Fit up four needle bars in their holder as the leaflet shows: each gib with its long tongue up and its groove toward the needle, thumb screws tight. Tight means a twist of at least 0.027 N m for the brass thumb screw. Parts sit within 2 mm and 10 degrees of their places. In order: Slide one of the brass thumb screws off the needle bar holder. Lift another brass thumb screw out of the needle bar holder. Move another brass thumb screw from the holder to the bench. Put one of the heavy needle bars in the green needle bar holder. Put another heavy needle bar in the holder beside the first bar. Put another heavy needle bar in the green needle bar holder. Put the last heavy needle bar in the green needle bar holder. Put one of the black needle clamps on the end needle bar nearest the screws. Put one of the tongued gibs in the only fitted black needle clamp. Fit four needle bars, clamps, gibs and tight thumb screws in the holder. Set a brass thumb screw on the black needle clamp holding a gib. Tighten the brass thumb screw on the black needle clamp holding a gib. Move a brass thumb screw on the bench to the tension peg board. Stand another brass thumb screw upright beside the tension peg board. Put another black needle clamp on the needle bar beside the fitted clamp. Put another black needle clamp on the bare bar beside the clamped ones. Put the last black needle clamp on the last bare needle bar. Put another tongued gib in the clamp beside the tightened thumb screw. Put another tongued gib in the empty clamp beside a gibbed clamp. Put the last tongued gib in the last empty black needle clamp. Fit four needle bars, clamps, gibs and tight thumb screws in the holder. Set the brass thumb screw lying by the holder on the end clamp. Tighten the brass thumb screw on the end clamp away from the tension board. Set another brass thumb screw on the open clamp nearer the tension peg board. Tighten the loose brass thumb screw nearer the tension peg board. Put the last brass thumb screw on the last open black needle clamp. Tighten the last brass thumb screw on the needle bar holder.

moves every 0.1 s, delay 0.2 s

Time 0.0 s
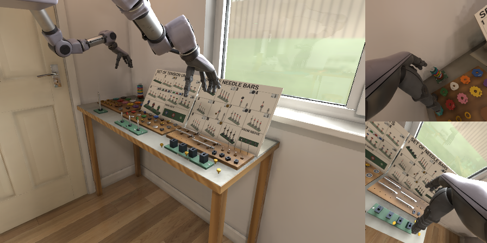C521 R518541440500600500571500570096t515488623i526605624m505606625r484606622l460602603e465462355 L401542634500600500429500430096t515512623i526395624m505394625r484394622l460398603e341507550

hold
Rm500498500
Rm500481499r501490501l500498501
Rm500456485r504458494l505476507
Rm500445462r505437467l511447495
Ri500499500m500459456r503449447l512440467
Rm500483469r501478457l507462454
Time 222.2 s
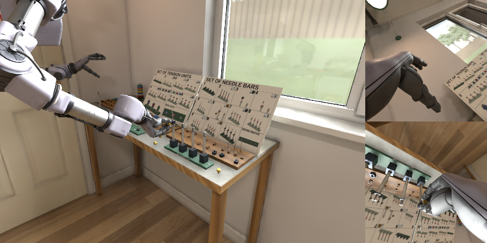C521 R490577449570504572473594521007t515536624i521558625m505559625r488543556l472540551e408512367 L382537574585537538461592498096t515512623i526395624m505394625r484394622l460398603e267519515

hold
hold
Rm500496498
Rt500505498
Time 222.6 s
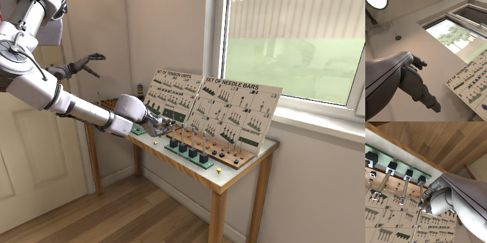C521 R491577449570504572473594521007t515536624i521558625m505559625r488543556l472540551e409512367 L382537574585537538461592498096t515512623i526395624m505394625r484394622l460398603e267519515

Rr500500501l500499501
R500501500504500505500i500499499
R500501500512500512500t500507498i500498499
R500501500522500522500t500509498i500497499m500495498
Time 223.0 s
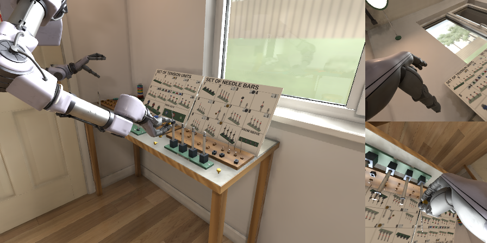C521 R491577449570504572472594521008t515536624i521558625m505559625r488543556l472540551e409512367 L382537574585537538461592498096t515512623i526395624m505394625r484394622l460398603e267519515

R500502500531500531500t501510497r500500499l500501499
R500502500537500538500
R500501501538500539500t501509497
R500501502539500540500t501508498
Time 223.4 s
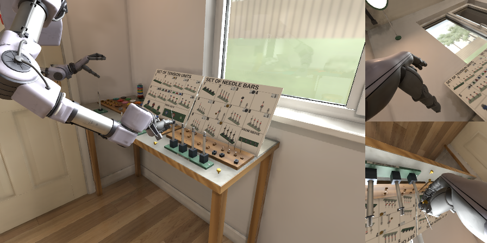C521 R491577449568503573444566550007t515536624i521558625m505559625r488543556l472540551e408518370 L382537574585537538461592498096t515512623i526395624m505394625r484394622l460398603e267519515

R499501502540500541500t501507498
R499502502539500540500
R499501503539500540500t500507498i500498499
R499501503539500540500t500506498
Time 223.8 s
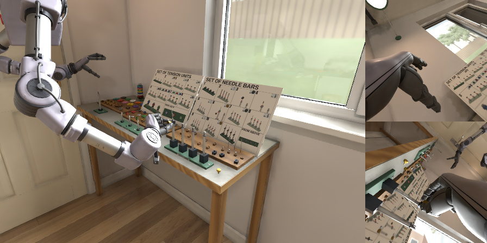C521 R490577449568499574427490567007t515536624i521558625m505559625r488543556l472540551e410534386 L382537574585537538461592498096t515512623i526395624m505394625r484394622l460398603e267519515

R499500503539500540500m500496498
R498500503539500540500
R498500503539500540500t500507498m500495498
R499500502539501540500t501508498
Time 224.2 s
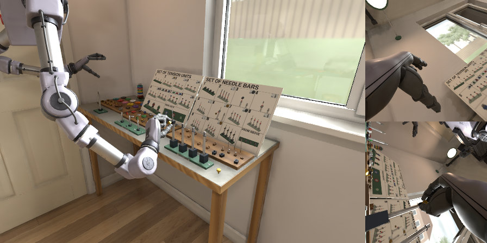C521 R490577450569496572453422541007t515536624i521558625m505559625r488543556l472540551e411545405 L382537575585537538461592498096t515512623i526395624m505394625r484394622l460398603e267519515

R499499501539501540500t501509497i500497499
R499499501538500540500
R499499501539500541500
R499499500539501540500t500507498
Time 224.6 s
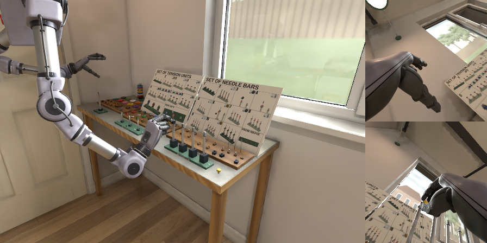C521 R490577450572495569506401487007t515537624i521558625m505559625r488543556l472540551e401550414 L382537574585537538461592498096t515512623i526395624m505394625r484394622l460398603e267519515

R499499499539501540500
R500499500536500537500
R500498500531500533500
R500498500527500529500
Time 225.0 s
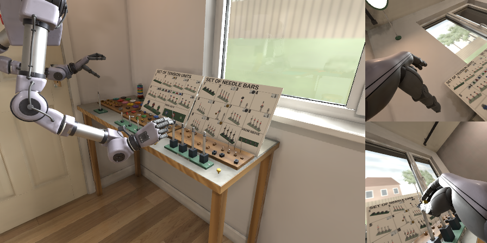C521 R490577450574497567552440439007t515536624i521558624m505560625r488543556l472540551e383549412 L382537575585537538461592498096t515512623i526395624m505394625r484394622l460398603e267519515

R500498500526500527500
R501499500525499526500
R501499500524499525500
R501499500525499527500
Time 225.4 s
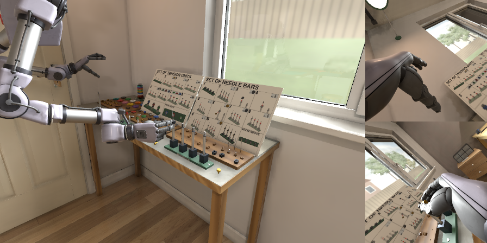C521 R490576450575499566566494425007t515536624i521558624m505560625r488543556l472540551e376543402 L382537574585537538461592498096t515512623i526395624m505394625r484394622l460398603e267519515

R501500500528499529500
R501500499529499531500
R501501498526499529500
R502501498521499523500
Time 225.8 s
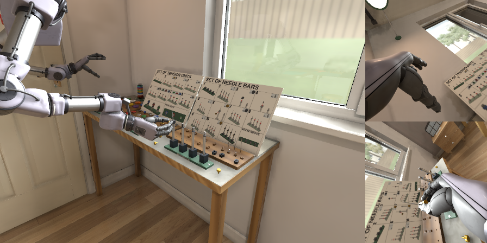C521 R490576450574501567558548434007t515536624i521558624m505560625r488543556l472540551e388533383 L382537574585537538461592498096t515512623i526395624m505394625r484394622l460398603e267519515

R502500498512500514500
R501500498505500506500
hold
hold
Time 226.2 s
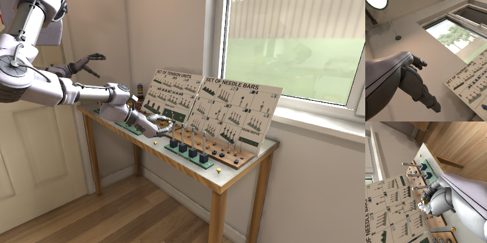C521 R490576450573504568542576451007t515536624i521558624m505560625r488543556l472540551e405520371 L382537574585537538461592498096t515512623i526395624m505394625r484394622l460398603e267519515

hold
hold
R501501500t502508498i500498500
hold
R501500499
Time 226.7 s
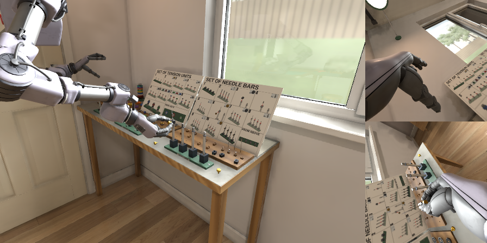C521 R490576450573504568541577451007t515536624i521558624m505560625r488543556l472540551e406519371 L382537574585537538461592498096t515512623i526395624m505394625r484394622l460398603e267519515

Rt500507498
Rt500505498i500498499
Rm500496498
Rt500503499i500499500m500498499
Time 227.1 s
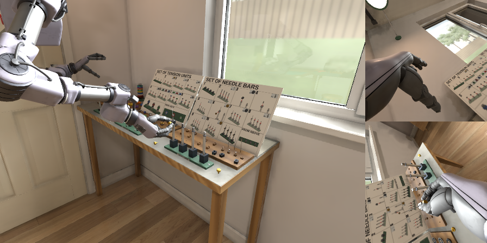C521 R491576449573504568542577451007t516537624i521558625m505559625r488543556l472540551e406519371 L382537574585537538461592498096t515512623i526395624m505394625r484394622l460398603e267519515

Rt500501500i500500501m500499500
Rt500500501i500501500m500501500
Rt500499500m500501500
Ri500501500m500501500
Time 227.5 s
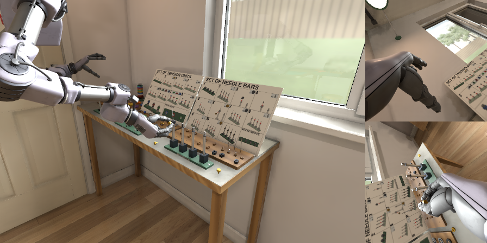C521 R491576449573504568541577451008t516536624i521559625m505560625r488543556l472540551e406519371 L382537574585537538461592498096t515512623i526395624m505394625r484394622l460398603e267519515

Rt500499499i500502500m500501500
Rt500496500i500504500m500505500
Rm500504500
Rr500499502l500499501
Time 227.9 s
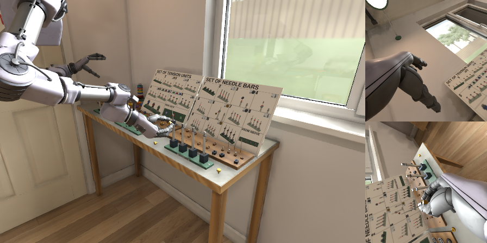C521 R491576449573504568541577451011t516534624i522560625m505561625r488543556l472540551e406519371 L382537574585537538461592498096t515512623i526395624m505394625r484394622l460398603e267519515

Rt500498500i500501500m500499500r500499505l500499504
R500500501496500496500i500501500m500499500r500499505l500499504
R500500501489500488500r500499506l500499505
R499500501482499480500r500499505l500499504
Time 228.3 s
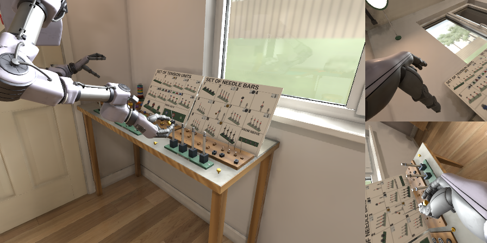C521 R491576449573504568541577451018t515531624i522564625m505565625r488542558l472540552e406519371 L382537574585537538461592498096t515512623i526395624m505394625r484394622l460398603e267519515

R498501500476499474500r500499504l500499504
R499501500472499470500
R499501500473500470500
R499501500474500472500
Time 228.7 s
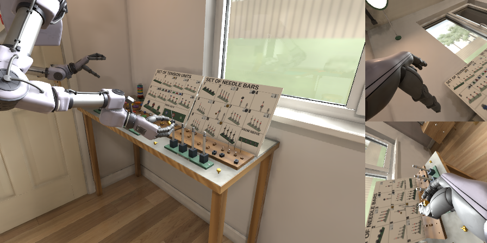C521 R491576449573502569558550436019t515530624i522564625m505564625r489540565l473538558e393529379 L382537574585537538461592498096t515512623i526395624m505394625r484394622l460398603e267519515

R499501500476500475500
R499500500475500474500
R499500501475500473500
R499501502474499473500
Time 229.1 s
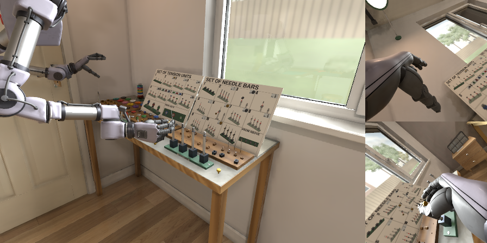C521 R490576449572501569569497428019t515530624i522564625m505564625r489540565l473538559e379540396 L382537574585537538461592498096t515512623i526395624m505394625r484394622l460398603e267519515

R500501502470499469500
R500500501465499464500
R499500502463499461500
R499501501462499459500
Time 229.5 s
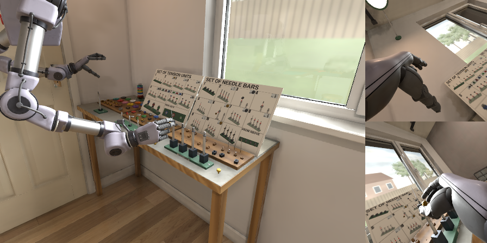C521 R490577449572501570558444441019t515530624i522564625m505564625r489540565l473538559e380547408 L382537574585537538461592498096t515512623i526395624m505394625r484394622l460398603e267519515

R500501501462499460500
R501501500462499460500
R501501499460499459500
R501501499460499459500
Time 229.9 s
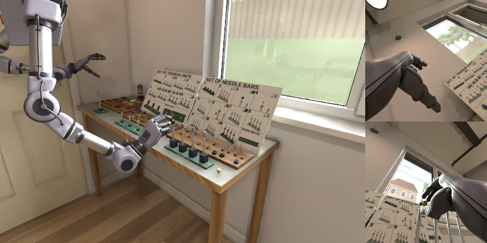C521 R490577450571500570514402486019t515530624i522564625m505564625r489540565l473538559e396549411 L382537575585537538461592498096t515512623i526395624m505394625r484394622l460398603e267519515

R501501499461499460500
R501501498461499460500
R501500498461499460500
R501500498460499459500
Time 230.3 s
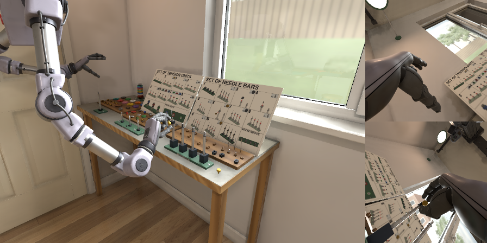C521 R490577450572500570460418541019t515530624i522564625m505564625r489540566l473538559e407546405 L382537574585537538461592498096t515512623i526395624m505394625r484394622l460398603e267519515

R500500498461499460500
R500500498461499460500
R501499498460500459500
R501499498461500460500
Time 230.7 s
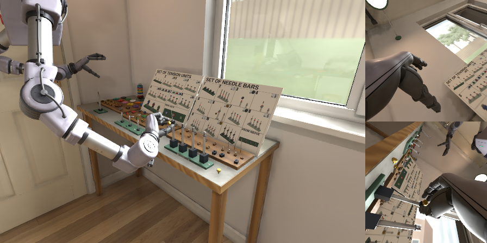C521 R490578450571500570431485571019t515530624i522564625m505564625r489540566l473538559e408536389 L382537574585537538461592498096t515512623i526395624m505394625r484394622l460398603e267519515

R500499499461500461500
R500499499462499461500
R500498500467499466500
R499498500475500475500
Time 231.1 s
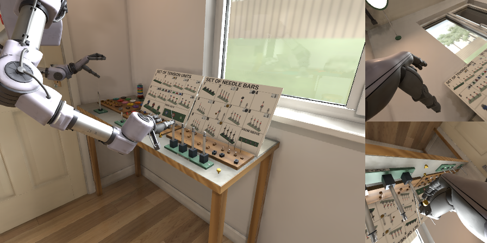C521 R491578449572500570445562556019t515530624i522564625m505564625r489540565l473538559e406522373 L382537574585537538461592498096t515512623i526395624m505394625r484394622l460398603e267519515

R499498500485501485500
R500499500494500494500
hold
R500500500500500500500
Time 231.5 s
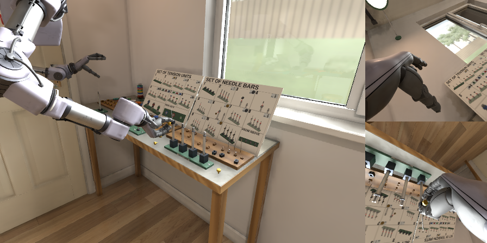C521 R490577449571500570475593526019t515530624i522564625m505564625r489540566l473538559e405516369 L382537574585537538461592498096t515512623i526395624m505394625r484394622l460398603e267519515

hold
hold
hold
hold
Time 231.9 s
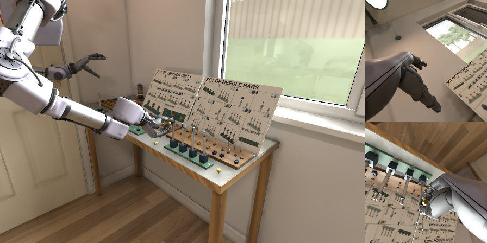C521 R490577449571500570476594525019t515530624i522564625m505564625r489540565l473538559e405515368 L382537574585537538461592498096t515512623i526395624m505394625r484394622l460398603e267519515

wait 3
Rt500502500i500498500m500497500
Rt500504500i500495500m500495500
Rm500495500
Rt499504500i500496500
Rt500503499m500498499
Rt500507498i500497499m500496498r500500498l500500498
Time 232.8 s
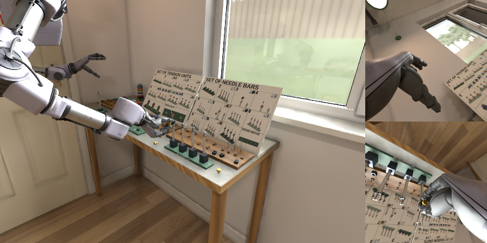C521 R490577449571500570476594525012t516533624i522560625m505560626r489540565l473538559e405515368 L382537574585537538461592498096t515512623i526395624m505394625r484394622l460398603e267519515

Rt501510497i500495498m500495498r500500497
Rm500495498l500500498
Rt501510497i500495498m500495498r500500497l500500498
Rr500500497l500500498
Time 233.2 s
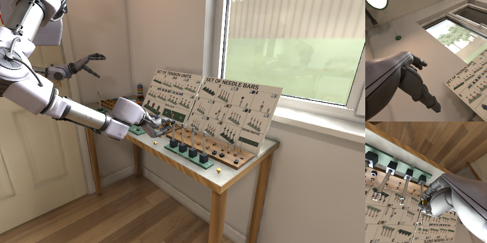C521 R490577449571500570476594525008t515535624i521559625m505558625r489540564l473538558e405516368 L382537574585537538461592498096t515512623i526395624m505394625r484394622l460398603e267519515

R500500500502500503500l500500498
R500500500509500510500r500501497l500500498
R500501500518500518500
R500501500528500529500r500501497l500501498
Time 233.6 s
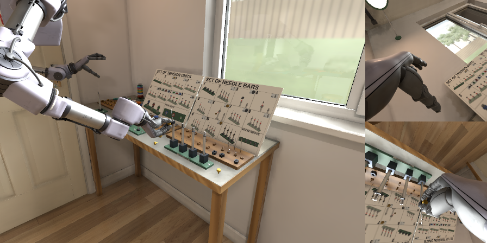C521 R490577449571500570475593526007t515536624i521559625m505558625r489540560l473538555e405515368 L382537574585537538461592498096t515512623i526395624m505394625r484394622l460398603e267519515

R500501501536500536500
R500500501538500539500
R499501501539500540500r500501499l500501498
R499500501539500540500
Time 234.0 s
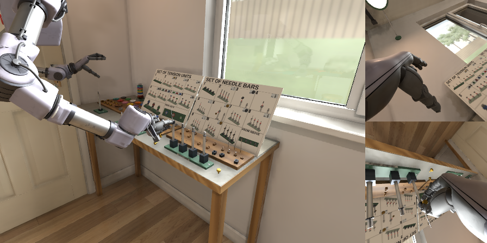C521 R490577449571500570445563555007t515536624i521558625m505558625r488541557l473539553e406521372 L382537574585537538461592498096t515512623i526395624m505394625r484394622l460398603e267519515

R499500502539500540500
R499500502539500539500
R500501502539500539500
R500500501538500539500
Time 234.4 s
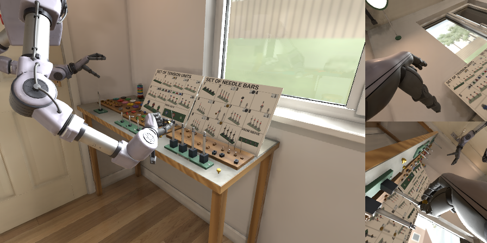C521 R490577449571501570430487571007t515536624i521559625m505558625r488542556l472540551e408536388 L382537574585537538461592498096t515512623i526395624m505394625r484394622l460398603e267519515

R499500501538500540500
R499500501538501540500
R499500501539501540500
R499500501538501539500
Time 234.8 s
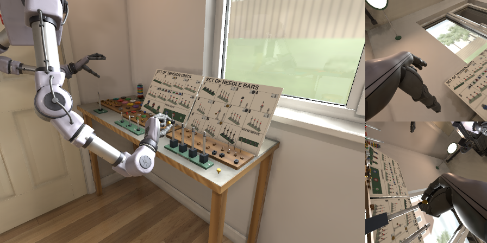C521 R490577450571500571458419542007t515536624i521558625m505558625r488542556l472540551e408546404 L382537574585537538461592498096t515512623i526395624m505394625r484394622l460398603e267519515

R500499501539501540500
R500499500539501541500
R500499499539500540500
R500499499539500541500
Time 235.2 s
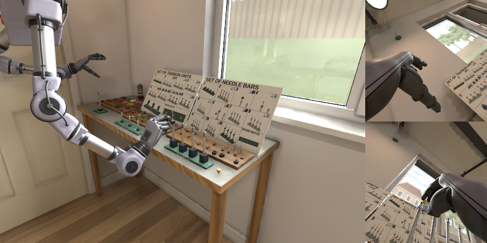C521 R490577450571500571512401488007t515536624i521558625m505558625r488542556l472540551e397549411 L382537574585537538461592498096t515512623i526395624m505394625r484394622l460398603e267519515

R500500499537501539500
R500500500533501535500
R500500500528500530500
R500499500526499528500
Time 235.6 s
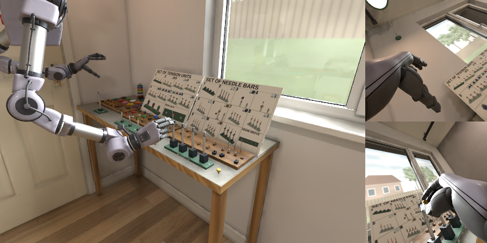C521 R490576449571499570558444441007t515536624i521558625m505558625r488542556l472540551e381547408 L382537575585537538461592498096t515512623i526395624m505394625r484394622l460398603e267519515

R500499500526499527500
R500499500525499526500
R501500500525499527500
R501500500527499529500
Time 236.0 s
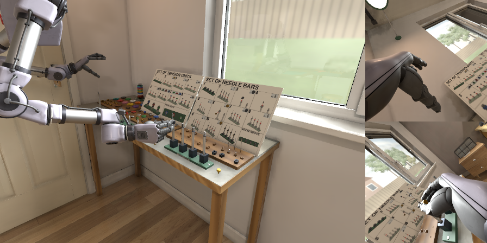C521 R490576449572499570570498428007t515536624i521558625m505558625r488542556l472540551e378541397 L382537574585537538461592498096t515512623i526395624m505394625r484394622l460398603e267519515

R501500499529499531500
R500500499526499529500
R501500499522499524500
R501500499514499515500
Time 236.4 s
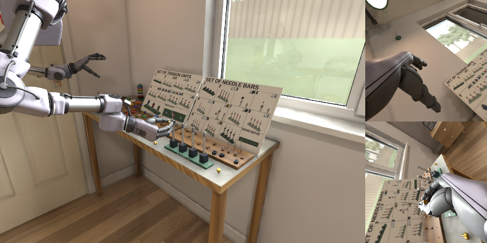C521 R490576450572499570560552439007t515536624i521558625m505558625r488542556l472540551e392529379 L382537574585537538461592498096t515512623i526395624m505394625r484394622l460398603e267519515

hold
Rt502510497r500501500
hold
hold
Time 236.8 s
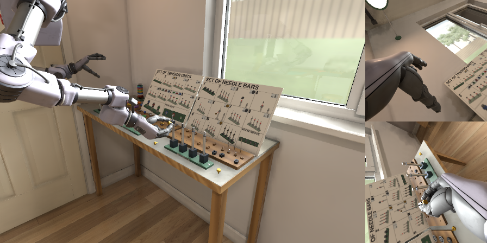C521 R490576449572499570545577454007t515536624i521558625m505558625r488542556l472540551e404519371 L382537574585537538461592498096t515512623i526395624m505394625r484394622l460398603e267519515

hold
hold
Rt501505498i500497499m500497499
R500500500500500501500t500501500i500499500m500499500
Rt500499500i500501500m500501500
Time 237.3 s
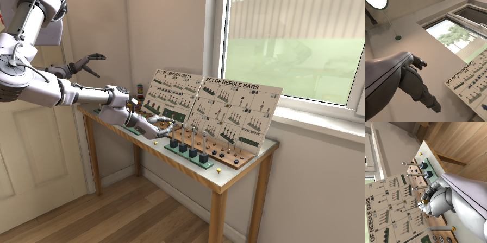C521 R490576449571500570545576454007t516536624i521559625m505558625r488543556l472540551e404519371 L382537574585537538461592498096t515512623i526395624m505394625r484394622l460398603e267519515

R500500500500500500500
Rt500499500i500501500m500501500
Ri500501500m500501500
Rt500497500i500503500m500504500
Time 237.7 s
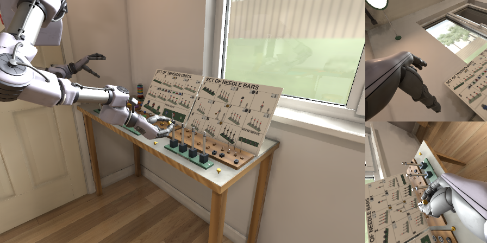C521 R490576449571500570545577454011t515534624i522560625m505559625r488543556l472540551e405519371 L382537574585537538461592498096t515512623i526395624m505394625r484394622l460398603e267519515

hold
Rt500498500m500502500
Rt500499500m500501500r500498504l500499504
R500500500497500496500t500499500i500501500m500501500r500497506
